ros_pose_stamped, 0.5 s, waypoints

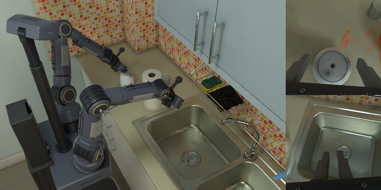R 531 -194 285, 55 18 -82, 31 -95 0, 14. L 495 356 122, 56 10 -82, 18 -98 0, 88. Base. Camera -64 -1082 1339, 31 66 -68, 89 -45 -4
right_pose: {position: {x: 0.5314, y: -0.1939, z: 0.2848}, orientation: {x: -0.942, y: -0.147, z: -0.299, w: 0.047}}
right_gripper: {position: 0.0144}
left_pose: {position: {x: 0.4947, y: 0.3559, z: 0.1219}, orientation: {x: -0.951, y: -0.084, z: -0.297, w: 0.026}}
left_gripper: {position: 0.0882}
base: {forward: 0.0000, left: 0.0000, turn_left: 0.000}

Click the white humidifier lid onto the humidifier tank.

left_pose: {position: {x: 0.4965, y: 0.3558, z: 0.1357}, orientation: {x: -0.951, y: -0.084, z: -0.297, w: 0.026}}
base: {forward: 0.0000, left: 0.0002, turn_left: 0.000}
